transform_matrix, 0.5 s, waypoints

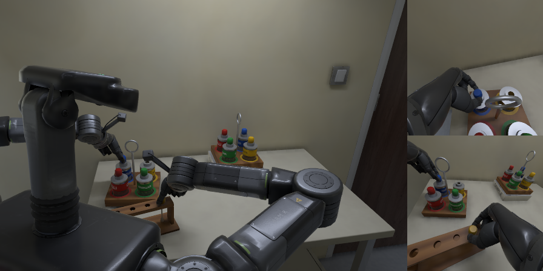R 441 25 108, -3 46 -89, 100 6 0, 11, tips 15 26 125, 15 61 126, 6 44 74, -10 40 66, -22 39 59. L 586 263 125, 28 -33 -90, -75 -66 0, 9, tips 15 -30 124, 16 -62 126, 7 -45 62, -10 -43 56, -22 -42 51. Base. Camera -221 -315 649, 87 28 -41, 32 -95 3
right matrix: -0.056 0.998 -0.027 0.441 0.885 0.062 0.462 0.025 0.463 0.002 -0.886 0.108; gripper: 0.011; thumb: 0.015 0.026 0.125; index: 0.015 0.061 0.126; middle: 0.006 0.044 0.074; ring: -0.010 0.040 0.066; little: -0.022 0.039 0.059
left matrix: 0.594 -0.754 0.280 0.586 -0.680 -0.656 -0.326 0.263 0.430 0.003 -0.903 0.125; gripper: 0.009; thumb: 0.015 -0.030 0.124; index: 0.016 -0.062 0.126; middle: 0.007 -0.045 0.062; ring: -0.010 -0.043 0.056; little: -0.022 -0.042 0.051
base: 0.000 0.000 0.000

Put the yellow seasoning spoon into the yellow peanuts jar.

right matrix: -0.056 0.998 -0.027 0.441 0.884 0.062 0.462 0.025 0.463 0.002 -0.886 0.108; gripper: 0.000; thumb: 0.017 0.047 0.118; index: 0.019 0.041 0.118; middle: 0.007 0.044 0.069; ring: -0.010 0.040 0.061; little: -0.020 0.039 0.056
left matrix: 0.594 -0.754 0.280 0.586 -0.680 -0.657 -0.326 0.263 0.430 0.003 -0.903 0.121; gripper: 0.000; thumb: 0.017 -0.049 0.117; index: 0.019 -0.042 0.118; ring: -0.010 -0.042 0.056
